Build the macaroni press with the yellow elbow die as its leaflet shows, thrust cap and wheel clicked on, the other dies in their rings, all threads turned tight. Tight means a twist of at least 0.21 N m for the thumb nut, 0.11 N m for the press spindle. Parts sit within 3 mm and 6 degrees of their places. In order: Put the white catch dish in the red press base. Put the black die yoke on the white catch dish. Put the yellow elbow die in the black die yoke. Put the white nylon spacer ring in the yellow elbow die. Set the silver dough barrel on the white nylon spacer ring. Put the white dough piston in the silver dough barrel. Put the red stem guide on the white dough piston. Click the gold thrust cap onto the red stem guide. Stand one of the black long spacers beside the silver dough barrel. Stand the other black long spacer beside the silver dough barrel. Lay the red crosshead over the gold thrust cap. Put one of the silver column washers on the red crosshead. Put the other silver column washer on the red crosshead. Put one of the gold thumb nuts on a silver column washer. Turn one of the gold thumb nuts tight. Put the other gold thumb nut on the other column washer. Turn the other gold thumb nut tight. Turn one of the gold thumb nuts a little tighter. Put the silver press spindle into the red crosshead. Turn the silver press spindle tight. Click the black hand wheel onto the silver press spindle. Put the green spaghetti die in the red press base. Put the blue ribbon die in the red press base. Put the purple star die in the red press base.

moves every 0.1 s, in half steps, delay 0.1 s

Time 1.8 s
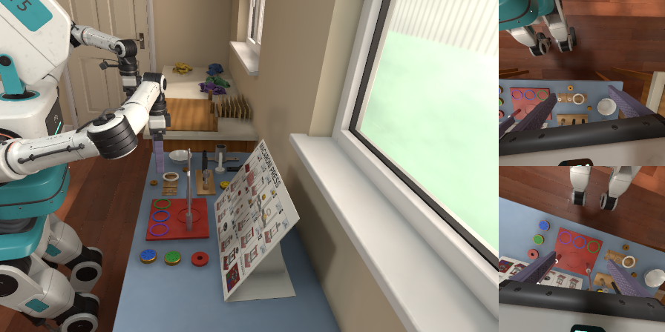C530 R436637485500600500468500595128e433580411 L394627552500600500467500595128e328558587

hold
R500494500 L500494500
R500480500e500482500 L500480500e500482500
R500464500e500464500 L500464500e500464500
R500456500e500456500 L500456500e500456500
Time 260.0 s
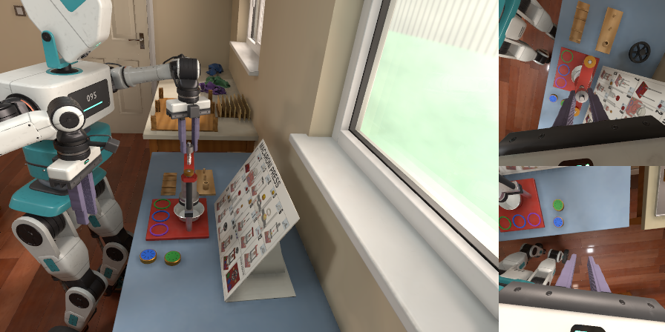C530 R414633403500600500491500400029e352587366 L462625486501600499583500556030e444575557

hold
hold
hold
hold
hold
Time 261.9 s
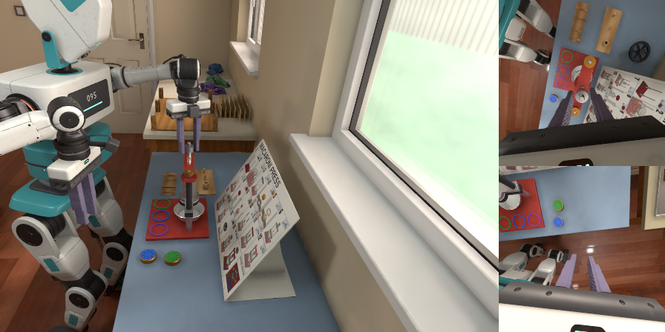C530 R414633403500600500491500400029e352587366 L462625486500600499583500555041e444575557

hold
hold
hold
hold
hold
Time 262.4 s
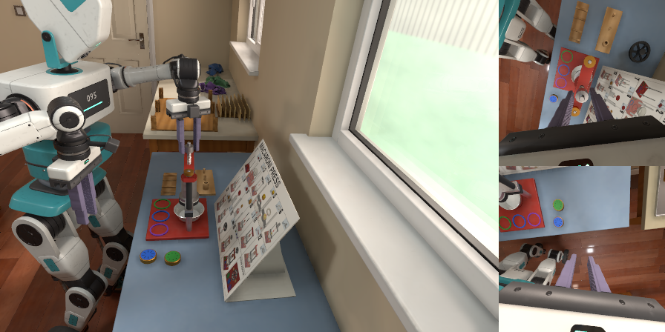C530 R414633403500600500491500400029e352587366 L462625486500600499583500555041e444575557

L500482500
L500462500
L503442503500498500500
L510434512500494500500e484448500
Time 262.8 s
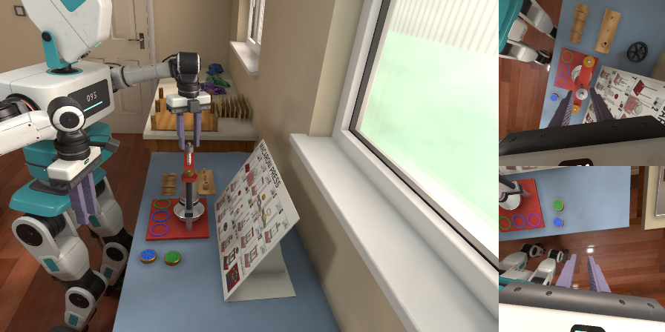C530 R414633403500600500491500400029e352587366 L462617486500600500583500556041e443571556

L533454533499484498500e485454523
L554488554496472495503e496484548
L569528570493462495500
L576558577492454494505
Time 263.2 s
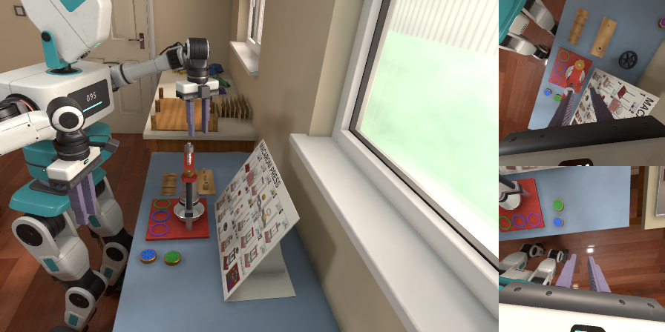C530 R414633403500600500491500400029e352587366 L473614497503600497570500571041e442567565

L574574579494448492500
L573576577495446491503
L574576576497446490500
L574578576497446490500
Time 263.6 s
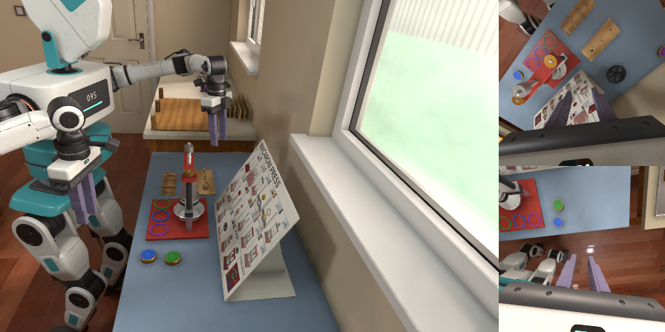C530 R414633403500600500491500400029e352587366 L489630514511599496537500593049e442576579

L574578576498446488500
L572582576498446488500
L562592568499454490500
L556602560501462492500
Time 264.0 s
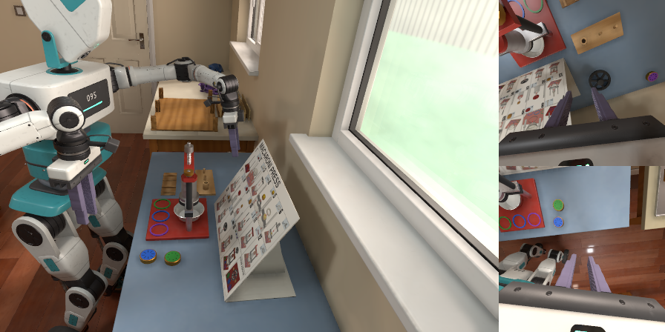C530 R414633403500600500491500400029e352587366 L504649530519598500498500600049e442585586

L552606556501468492500
L548606551501472492500
L546602548500474494500
L542594543502478496500
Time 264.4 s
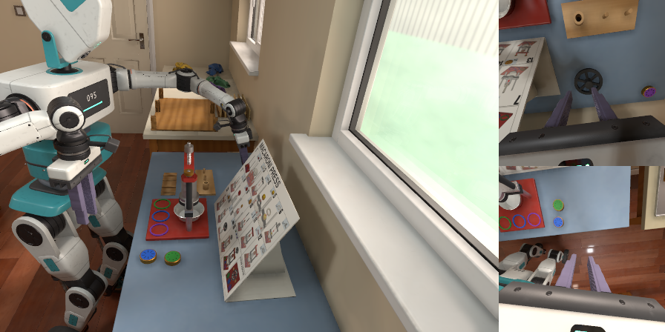C530 R414633403500600500491500400029e352587366 L515672542523597506475500597049e442596585

L531572534502486496500
L520544520500492497500
L509520508500498497500
L503506500500500497500
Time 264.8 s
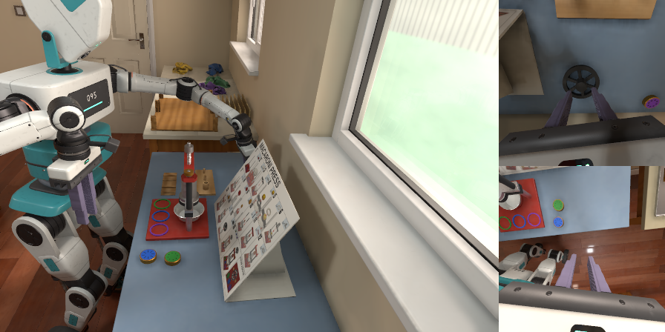C530 R414633403500600500491500400029e352587366 L520684547524597508468500595049e443602582

hold
hold
L503520500
L503540500
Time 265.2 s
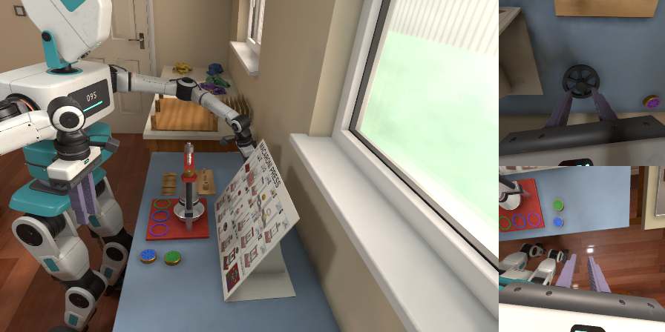C530 R414633403500600500491500400029e352587366 L520685547525597508467500595049e443603582

L500544500
L500534500500500500460
L500520500500500500460
L500506500500500500460
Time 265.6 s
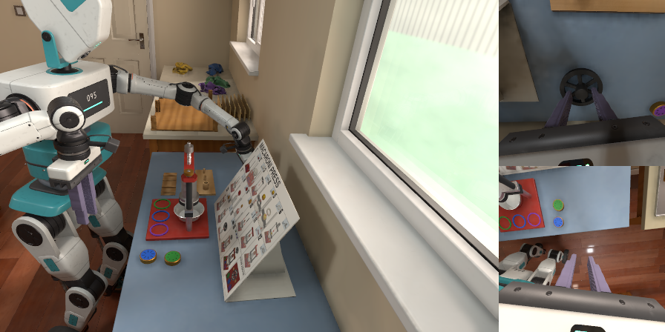C530 R414633403500600500491500400029e352587366 L520693547524597509467500595048e443606580

L499500498500500500460
L499500498500500500469
L500500500
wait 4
L497480500
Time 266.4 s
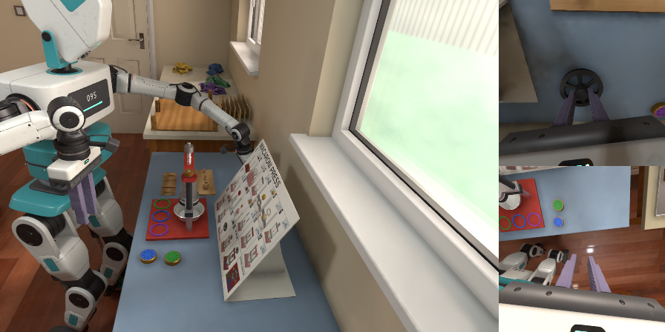C530 R414633403500600500491500400029e352587366 L520693547524597509467500595031e443606580

L490458495
L473434486e496454532
L452418478
L439410471500498500500
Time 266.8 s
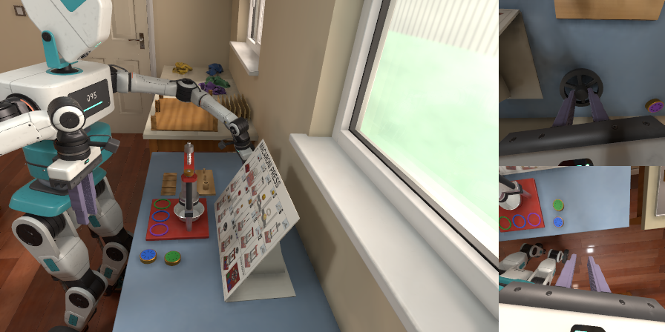C530 R414633403500600500491500400029e352587366 L516682545525596508467500595031e442598587

L433408465500496503500
L434408462500496503500
L435408458
L437408454501496502500
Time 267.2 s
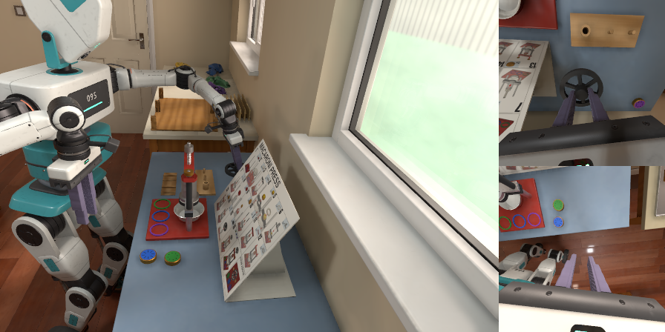C530 R414633403500600500491500400029e352587366 L502662537525596509466500594031e440588591

L440408451
L445406447500496503500
L446406446498496501500
L448406442500496500500
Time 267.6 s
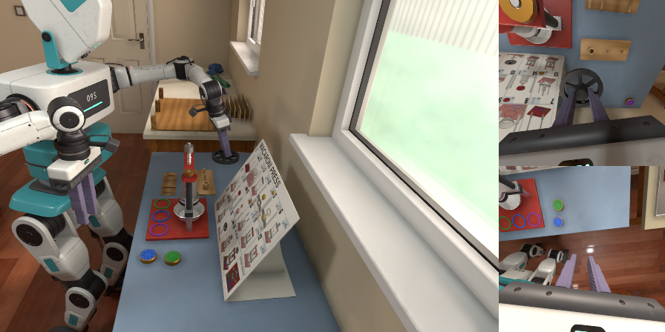C530 R414633403500600500491500400029e352587366 L489642526524597510463500593031e440578587

L451408439501496502500
L454408437
L457410434500498500500
L460416431500496500500e487436435
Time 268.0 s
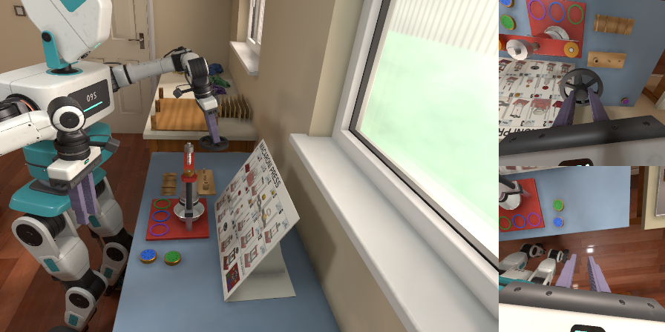C530 R414633403500600500491500400029e352587366 L479622513524597510461500592031e441568575

L462428430e480432433
L471454441e485456445
L481482456
L492496478497498500500
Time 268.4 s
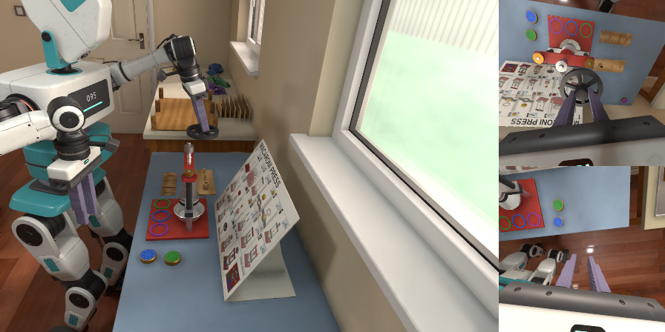C530 R414633403500600500491500400029e352587366 L471609499523597511459499591031e438558562

L496500493
hold
hold
L491502486
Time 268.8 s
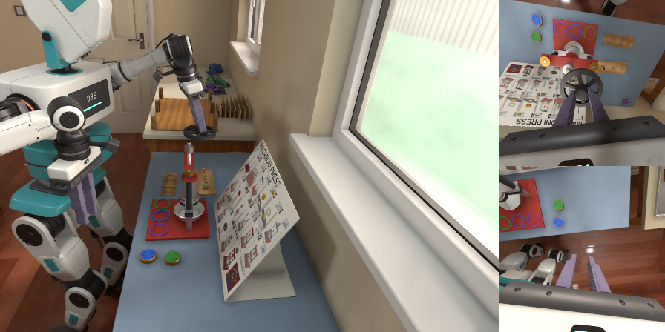C530 R414633403500600500491500400029e352587366 L471609497523597510458500591031e438558562

L482504473
L475506464502500499500
L472508461
L475508464
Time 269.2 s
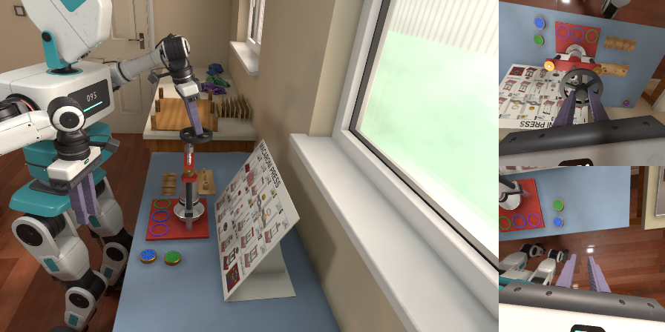C530 R414633403500600500491500400029e352587366 L466610491524597511458500591031e437557556

L481508471
L490512485
L498516494
L500518500
